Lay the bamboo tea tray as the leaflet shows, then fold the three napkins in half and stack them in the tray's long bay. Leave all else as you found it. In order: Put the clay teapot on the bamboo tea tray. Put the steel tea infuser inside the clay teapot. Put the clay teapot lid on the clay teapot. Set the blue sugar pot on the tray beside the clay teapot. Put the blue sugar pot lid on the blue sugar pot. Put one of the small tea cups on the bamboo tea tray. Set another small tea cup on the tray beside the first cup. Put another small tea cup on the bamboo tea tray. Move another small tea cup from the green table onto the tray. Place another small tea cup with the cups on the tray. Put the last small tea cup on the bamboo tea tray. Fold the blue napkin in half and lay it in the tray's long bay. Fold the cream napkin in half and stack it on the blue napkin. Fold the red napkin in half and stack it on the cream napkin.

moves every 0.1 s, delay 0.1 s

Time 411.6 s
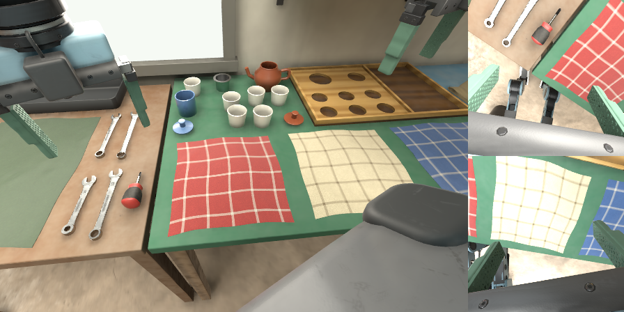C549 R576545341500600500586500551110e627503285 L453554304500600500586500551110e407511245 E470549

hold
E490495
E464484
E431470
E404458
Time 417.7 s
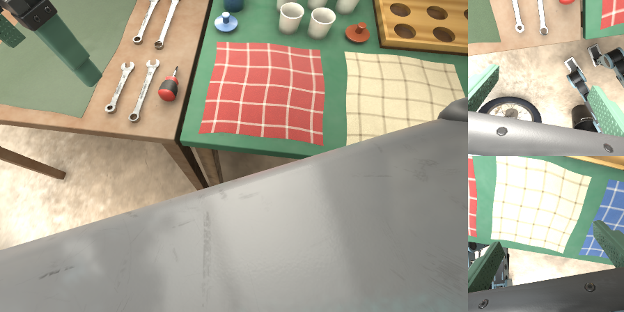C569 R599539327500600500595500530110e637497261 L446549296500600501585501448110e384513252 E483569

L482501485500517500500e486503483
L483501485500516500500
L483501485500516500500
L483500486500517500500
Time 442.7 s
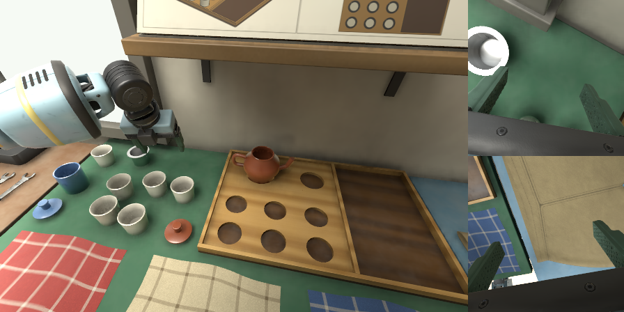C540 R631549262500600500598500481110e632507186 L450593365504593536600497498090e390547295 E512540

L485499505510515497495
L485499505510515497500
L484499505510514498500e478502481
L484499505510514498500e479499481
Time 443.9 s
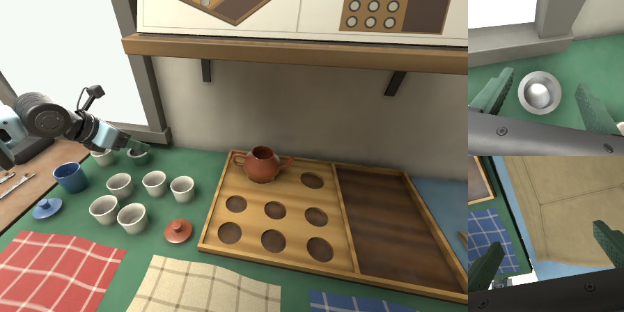C540 R631548262500600500598500481110e632507186 L432591370541572557581500442077e369550274 E512540

hold
L500501500500500500500
hold
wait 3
L501500499
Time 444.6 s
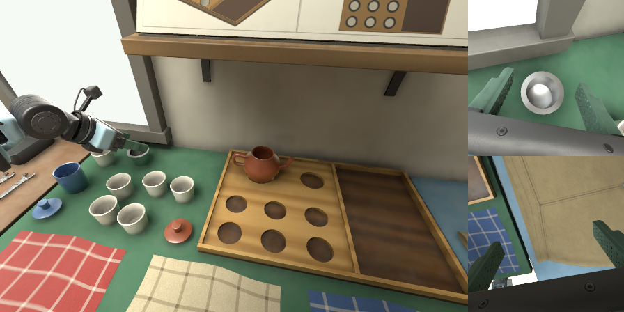C540 R631548262500600500598500481110e632507186 L432591370542570557580500440077e368551273 E512540

hold
hold
hold
L500504500
L500507500
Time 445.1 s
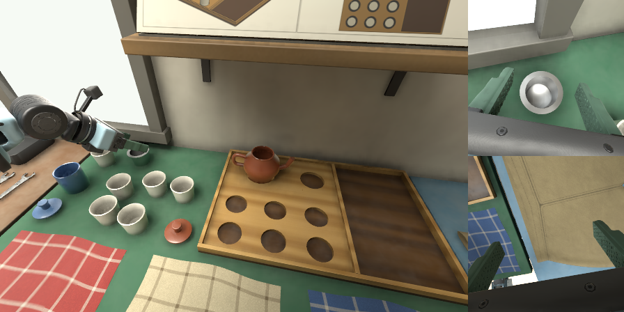C540 R631548262500600500598500481110e632507186 L432591369542570557580500440077e368551273 E512540

L500511501
L500513501
L500513500
L500509500
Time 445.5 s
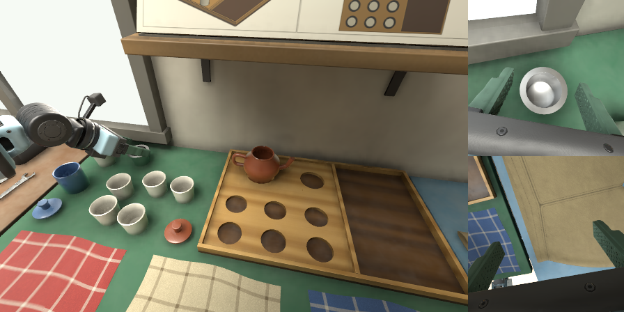C540 R631548262500600500598500481110e632507186 L432596370542570557580500440077e368552273 E512540

L500504500
hold
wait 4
L499500501
hold
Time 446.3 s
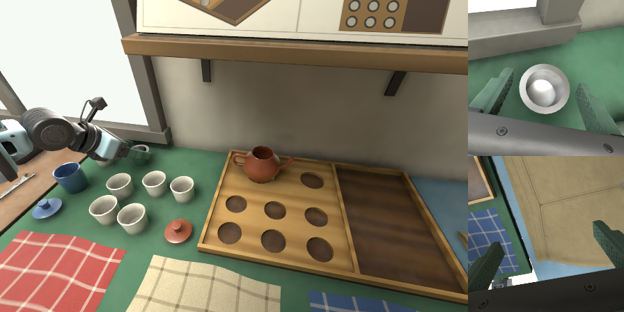C540 R631548262500600500598500481110e632507186 L432598370542570557580500440077e368553273 E512540

L500500500
hold
L500500500500500500497
hold
L500500500500500500497
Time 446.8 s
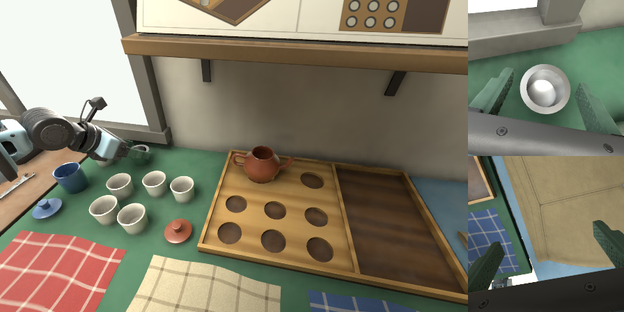C540 R631548262500600500598500481110e632507186 L432597370542570557580500440074e369553273 E512540

hold
L500500500500500500497
hold
L500500500500500500497
